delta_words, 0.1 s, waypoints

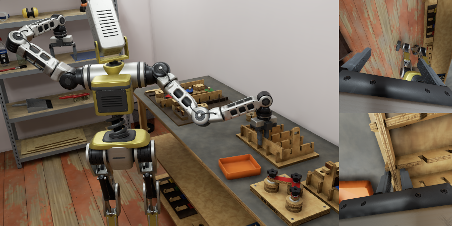R 386 810 1442, 0 100 -3, 92 1 38, 21. L -609 492 1920, 0 100 0, 100 0 0, 110. Base. Camera 1713, -2 41 91, 100 6 0

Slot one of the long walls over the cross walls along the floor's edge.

R up 6 tipaway 0 L away 1 B500500500
